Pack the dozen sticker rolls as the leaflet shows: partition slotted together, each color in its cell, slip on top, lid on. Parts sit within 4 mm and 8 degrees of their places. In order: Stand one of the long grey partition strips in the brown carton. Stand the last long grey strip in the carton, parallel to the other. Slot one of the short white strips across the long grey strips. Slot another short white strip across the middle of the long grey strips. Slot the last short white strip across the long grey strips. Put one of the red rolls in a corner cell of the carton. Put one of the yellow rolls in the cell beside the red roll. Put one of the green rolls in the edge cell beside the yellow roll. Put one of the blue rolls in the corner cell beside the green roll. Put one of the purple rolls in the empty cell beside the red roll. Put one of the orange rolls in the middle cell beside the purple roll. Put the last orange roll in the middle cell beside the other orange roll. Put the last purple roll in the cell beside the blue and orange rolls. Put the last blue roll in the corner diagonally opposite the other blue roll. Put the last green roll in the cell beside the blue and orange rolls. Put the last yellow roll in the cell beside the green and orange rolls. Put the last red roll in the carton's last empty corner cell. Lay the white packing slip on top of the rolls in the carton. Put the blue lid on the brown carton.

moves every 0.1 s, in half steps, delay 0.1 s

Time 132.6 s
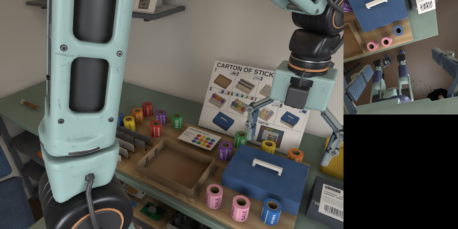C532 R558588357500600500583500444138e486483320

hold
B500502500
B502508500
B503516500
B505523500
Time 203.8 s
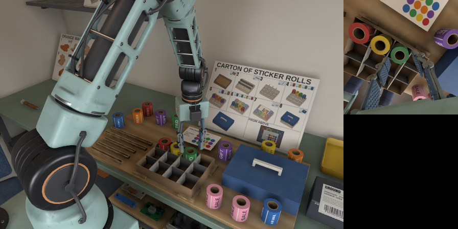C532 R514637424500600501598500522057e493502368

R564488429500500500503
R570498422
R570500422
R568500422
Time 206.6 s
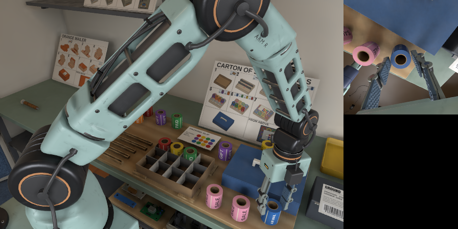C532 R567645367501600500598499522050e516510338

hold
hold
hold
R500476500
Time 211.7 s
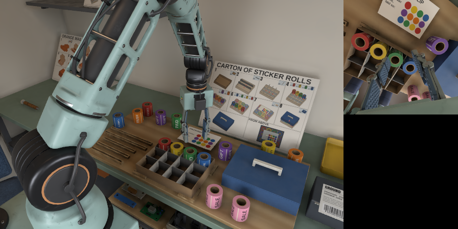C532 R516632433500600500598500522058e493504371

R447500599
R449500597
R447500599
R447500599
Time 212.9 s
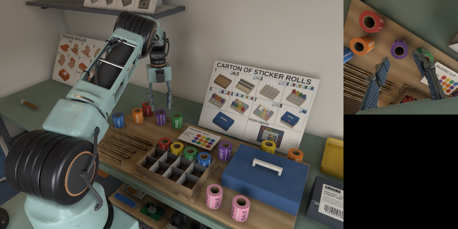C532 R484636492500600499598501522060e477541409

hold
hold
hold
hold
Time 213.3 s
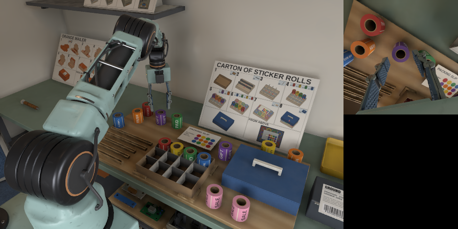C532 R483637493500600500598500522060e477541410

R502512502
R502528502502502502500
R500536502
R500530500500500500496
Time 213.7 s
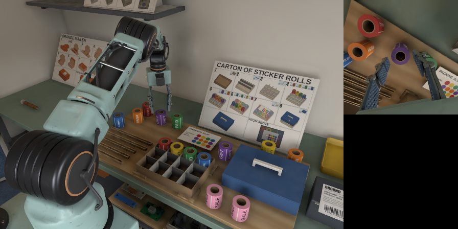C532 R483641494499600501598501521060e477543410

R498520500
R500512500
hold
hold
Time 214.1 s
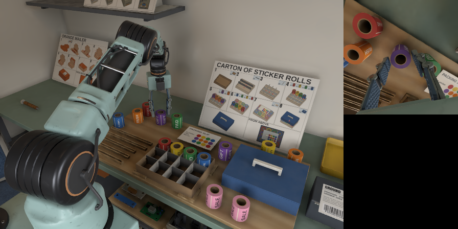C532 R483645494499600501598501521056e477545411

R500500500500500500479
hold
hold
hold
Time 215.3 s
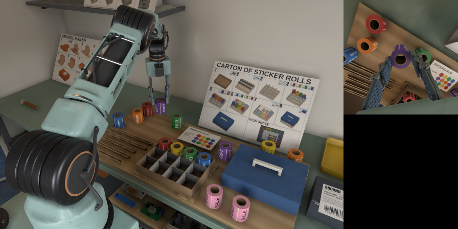C532 R483627491499600502598500521047e477536407

R499468398
R496488390
R496500390
R496500390
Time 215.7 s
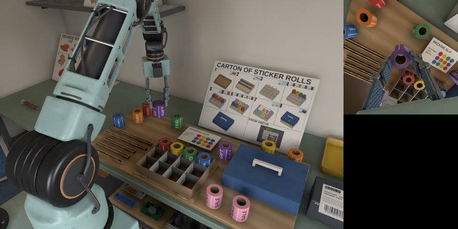C532 R483621469500600502598500521047e479513392

R498500388e502442432
R498500388e498448432
R496504390e491454434
R495508396
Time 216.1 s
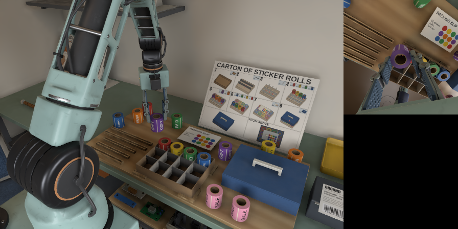C532 R482622444500600502598500521047e478499376

R498520416
R499532442
R501530472
R500520492
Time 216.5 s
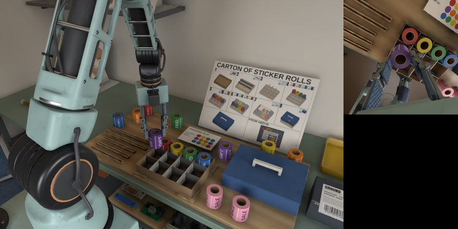C532 R482627428500600501598500521047e476494367

hold
hold
hold
R500516502
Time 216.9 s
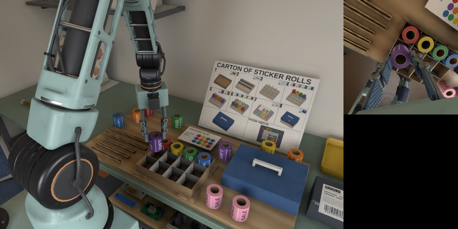C532 R482629428500600501598500521047e477494368

R502534502
R502544502
R500546500
R500544500
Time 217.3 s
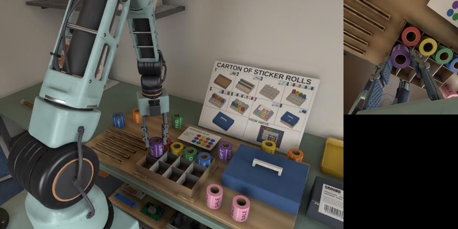C532 R482636428499600501598501521047e479497372

R500540500
R500530500
R500518500
R500508502
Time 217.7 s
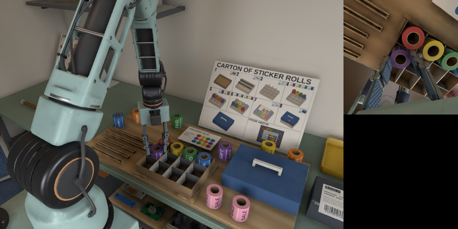C532 R482644428499600501598500521047e480502378

R500502500
hold
hold
R500502500500500500510
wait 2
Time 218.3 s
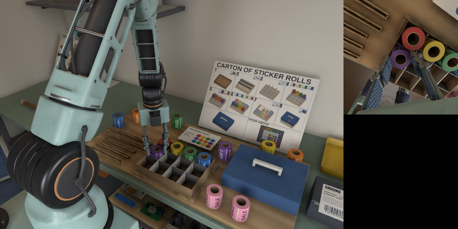C532 R482645428500600501598500521047e481502378

hold
hold
hold
R500476500
R498452504
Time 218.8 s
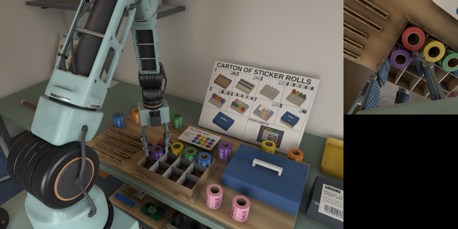C532 R482645428500600501598500521057e481502378

R490442531
R479450559498500500503
R468470586
R465488598500500500500
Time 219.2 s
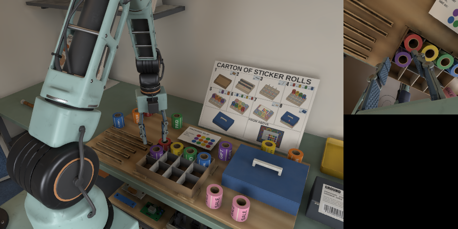C532 R480634435500600501598500521057e478499375

R462498606
R462500606
R463500604
R463500602
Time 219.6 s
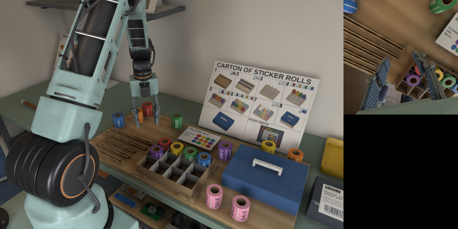C532 R471632457499600500598501521060e475508388

R461502604
R461504604502500500503
R463510604
R465516600
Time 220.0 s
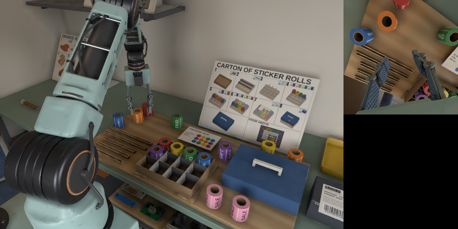C532 R463632480499600499598501521061e470523402

R472524580
R483526553
R493514526
R499504510
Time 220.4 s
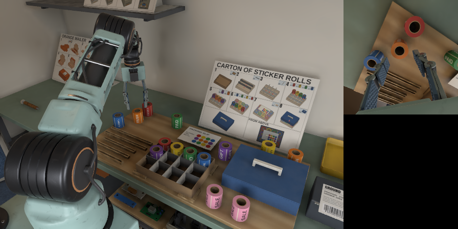C532 R456637497499600499598501521063e463542413

hold
hold
R500514500
R500528500
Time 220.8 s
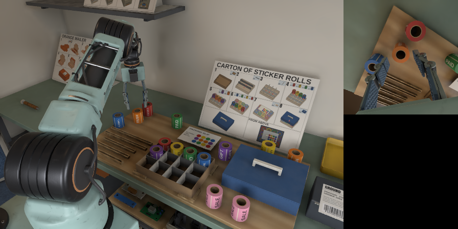C532 R456637498499600500598501521063e463543414

R500536500
R500532500500500500493
R500522500
R500512500
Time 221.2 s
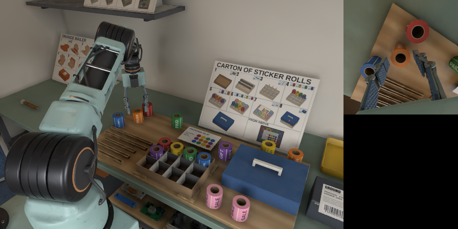C532 R456644498499600500598501521062e463546415

hold
hold
hold
R500500500500500500479
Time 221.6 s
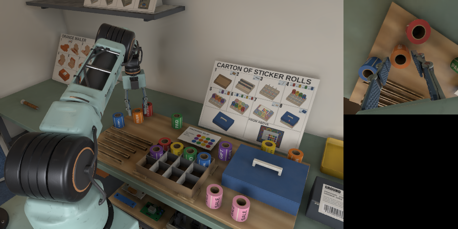C532 R456646498499600500598501521056e463547415

hold
hold
hold
hold
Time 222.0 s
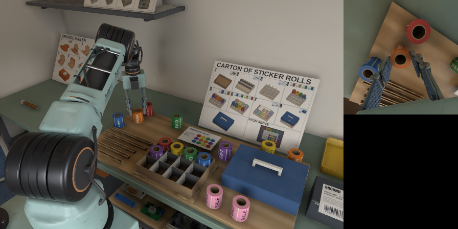C532 R456646498499600500598501521047e463547415

hold
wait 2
R500478500
R500452500
R502420498
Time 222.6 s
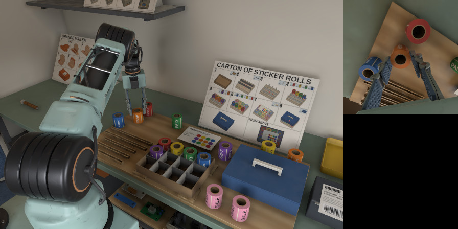C532 R456644498499600500598501521047e463546415

R505406490
R518414463
R531438434e535406446
R542464416e543408438
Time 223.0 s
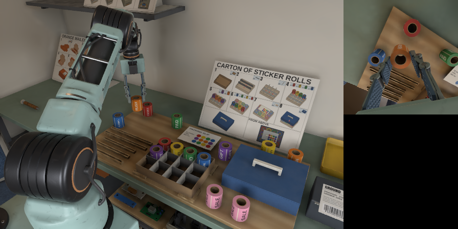C532 R458626494500600501598500521047e464533409

R545486405e537418436
R545498403498500500500e531430436
R545500403
R545500402
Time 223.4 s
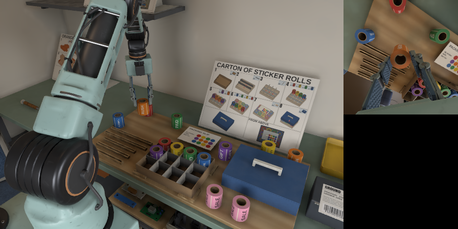C532 R468622475500600502598500521047e472514395

R545498402
R545498402
R547500403
R547500403
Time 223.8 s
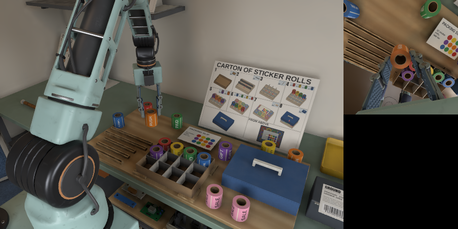C532 R478622453500600502598500521047e476502380

R545500403
R545504402
R543510408
R534522430
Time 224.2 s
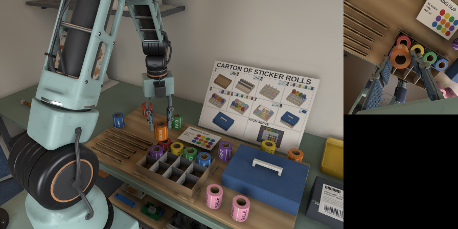C532 R487622435500600502598500521047e478494366

R524532453
R511528477
R502516494
R500508498
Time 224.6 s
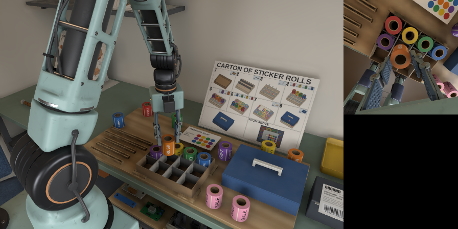C532 R493627421500600501598500521047e480493363

R500502500
hold
hold
R500516500
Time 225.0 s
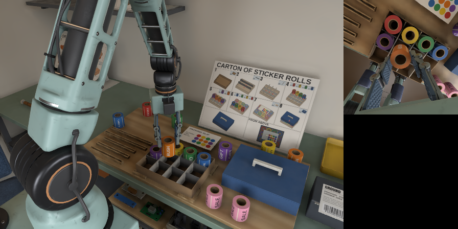C532 R493629421500600501598500521047e480493363

R500534500
R500544500
R500544500
R500544498
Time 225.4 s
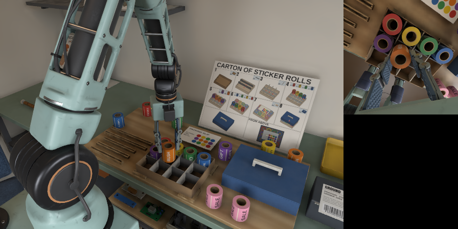C532 R493636421500600500598500521047e482496367

R502540500
R502530500
R500520500
hold
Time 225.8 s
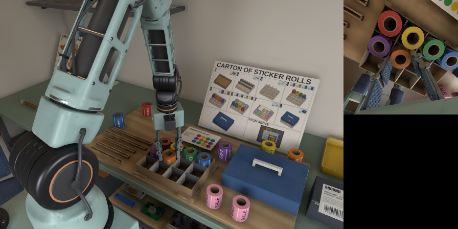C532 R494644420500600500598500521047e485500373

R500502500
hold
hold
R500500500500500500510
hold
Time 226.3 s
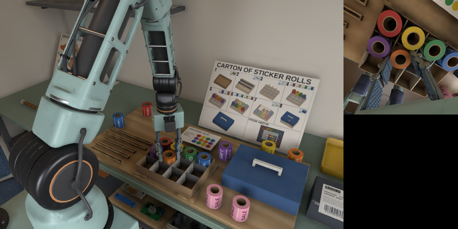C532 R494645420500600501598500521047e485501373

hold
hold
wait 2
R500480500
R502460500
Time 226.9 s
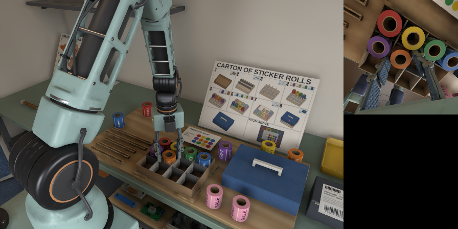C532 R494645420500600501598500521057e485501373

R522444499502504500500
R546442500502510500500
R572462500502510500500
R592486499502508500500
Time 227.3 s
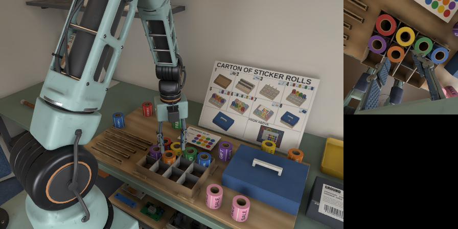C532 R498634420500600502598499518057e484496366

R602498499502508502500
R606498498502508500500
R604500499502508500500
R602502501502508500503
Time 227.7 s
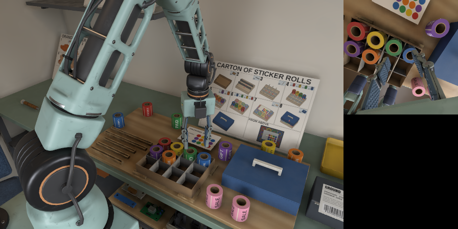C532 R520632421500600503599500512057e493499363

R602500501504508498500
R602500499504510498500
R602500499502510498500
R602500501502508498500
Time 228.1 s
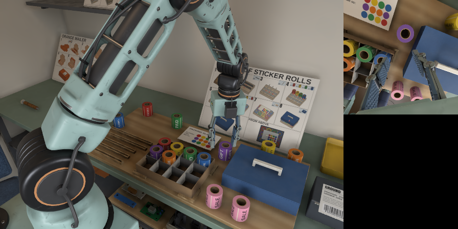C532 R543632421500600505600500505060e503506362

R604500501504508498500
R602500499504508500500
R602500499504508500500
R602500501504508498500
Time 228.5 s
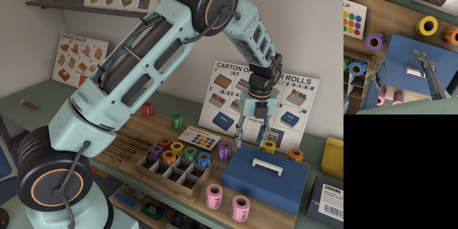C532 R565632421500600507600500499060e513516362

R600502501502508498500
R602506501502508498500
R600514501504508498500
R596518501504510498500
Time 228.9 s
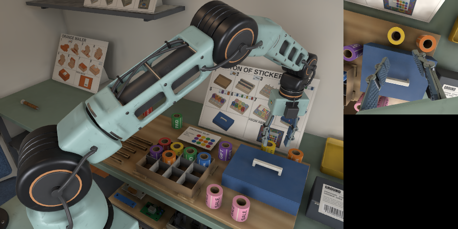C532 R587632421500600509600501493060e523531364

R574522500502508498500
R548522501502506498500
R524512503
R508504502
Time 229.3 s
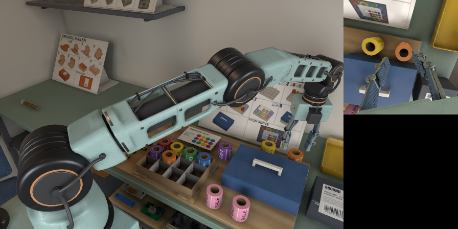C532 R604637421500599510599501487060e530552367

R502500502
hold
hold
R502514502502500498500
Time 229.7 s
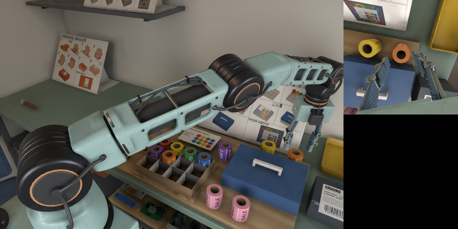C532 R605637421501599511599500487060e530554368

R504528502
R502534502
R500530502500500500496
R500522500
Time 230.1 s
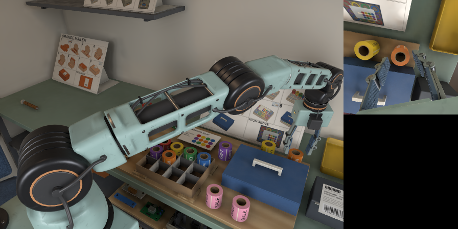C532 R605642421502599512599500487060e531556367

R502512500
R500504500
hold
hold
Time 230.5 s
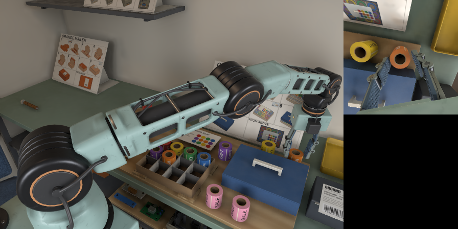C532 R605645421502599512599500487056e531558368

R500500500500500500479
hold
hold
hold
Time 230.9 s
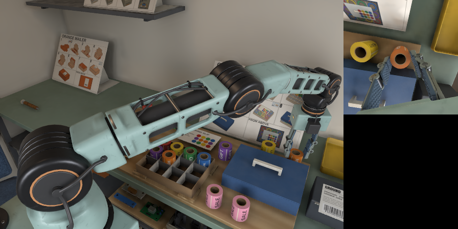C532 R605645421502599512599500487046e531558368

hold
hold
hold
hold
R500478500
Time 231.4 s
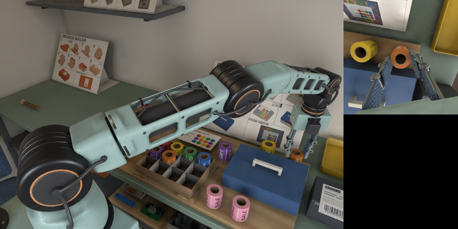C532 R605645421502599512599500487046e531557368

R500456500
R500436500
R498430500
R488422499500496500500
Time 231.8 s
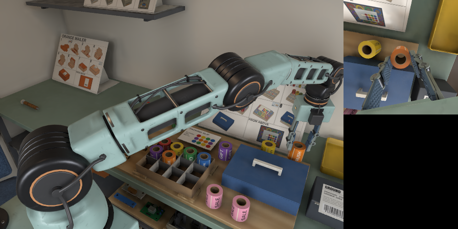C532 R605635421502599512599499487046e530553367

R472424497500492500500
R448448495500490500500
R426476494498492502500e468402466
R409492491498492502500
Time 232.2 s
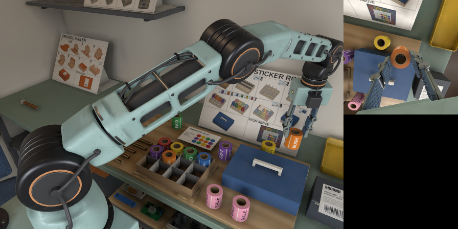C532 R596622421502599512600499492046e526537364

R399496491500490502500
R393498492500490502500
R391500492498490502500
R393500492498490502500
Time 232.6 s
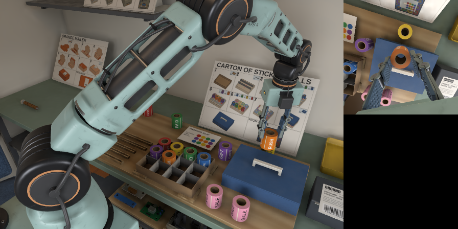C532 R577621419502599512600498498046e516516357

R391500492498490504500
R393500492498492504500
R393500492498490502500
R393500492500490502500
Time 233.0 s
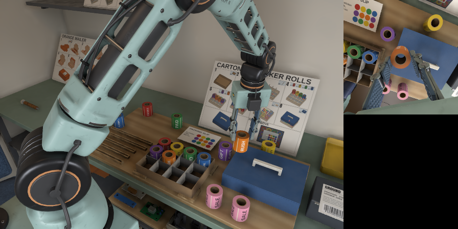C532 R551621417500599511600499506046e505504354

R393498492500490502500
R395500491498490502500
R394500494498492502500
R396502493500492502500
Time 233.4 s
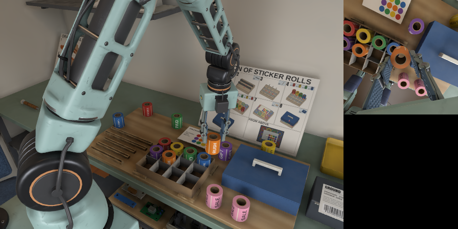C532 R528621415500599511599499513046e493495352

R395508491500490502500
R415518492498492502500
R446528497498492502500
R474530499
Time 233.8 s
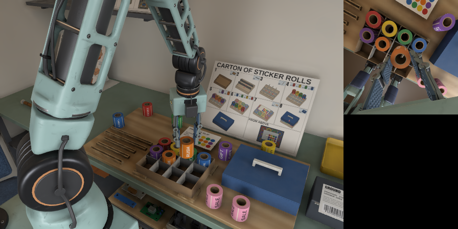C532 R507624413499599510598499520046e484490351

R490522499
R498510500
R500504500
hold
